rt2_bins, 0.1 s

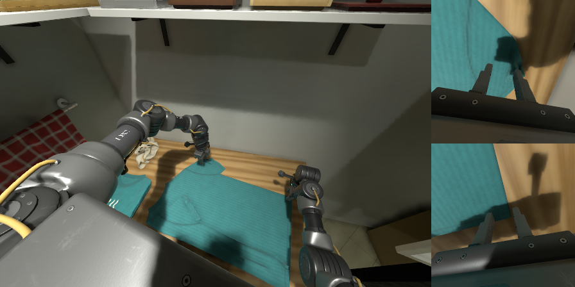R 581 -195 46, 5 0 -100, 100 0 5, 36. L 604 315 64, 8 0 -100, 100 0 8, 40. Base. Head 23 46. Camera 124 31 775, 64 27 -72, 39 -92 0

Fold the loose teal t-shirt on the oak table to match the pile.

0 128 129 125 128 132 128 172 134 128 126 128 131 128 150 128 128 128 128 128
